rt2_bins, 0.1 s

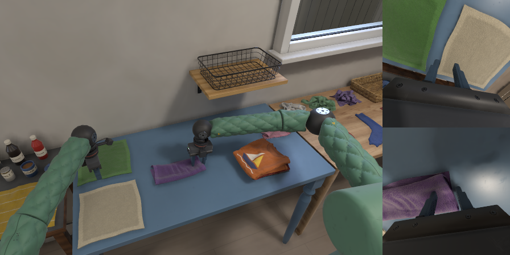R 790 47 797, 0 8 -100, -7 -99 -8, 46. L 821 500 892, 0 0 -100, -100 -9 0, 34. Base. Camera 24 387 1714, 72 -29 -64, -38 -93 -1

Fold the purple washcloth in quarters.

0 128 128 126 128 128 128 148 128 128 128 128 128 128 175 128 128 128
